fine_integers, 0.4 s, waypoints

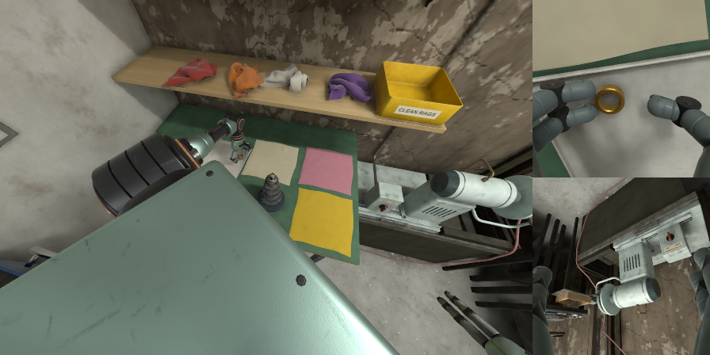R 418 -326 1030, 57 1 -82, 0 100 1, 126, tips 0 -75 146, 12 74 147, -12 74 147. L 399 599 811, 0 -1 -100, -95 -30 0, 42, tips 0 31 130, 12 -29 131, -12 -29 131. Base. Head 49 57. Camera 98 53 1558, 36 40 -84, 75 -66 0
41779,-32639,103047,11,25405,127,12610,0,-7493,14557,1152,7368,14672,-1152,7367,14672,39872,59919,81148,25249,-18569,35,4205,0,3054,12955,1152,-2860,13069,-1151,-2862,13103,0,0,0,8485,10009

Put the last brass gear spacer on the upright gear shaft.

41782,-32639,103014,11,25404,132,12610,0,-7487,14559,1151,7360,14675,-1152,7360,14675,40463,61591,80860,26249,-17276,38,4233,0,3027,12966,1151,-2859,13060,-1151,-2871,13094,7,0,-3,8466,10006
